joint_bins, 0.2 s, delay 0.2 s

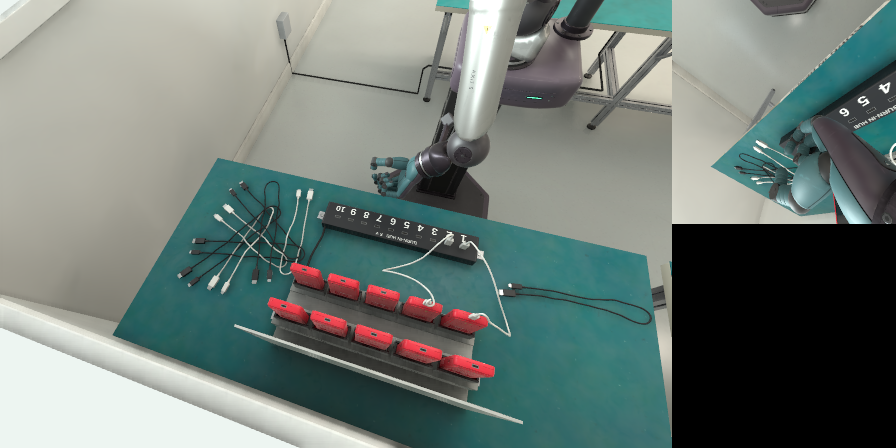R joints 27 45 20 118 -91 55 -26, 410 -247 141, 6 -99 -16, 1 16 -99, 10, tips 18 30 106, 17 65 108, 6 44 75, -10 40 66, -21 39 60. Torso joints 746. Base. Camera 855 -162 754, -42 -18 -89, -29 96 -6

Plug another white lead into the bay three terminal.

130 125 110 118 137 106 185 26 128 128 128 128 128 128 128 128 128 128 128 128 128 128 128 128 128 128 128
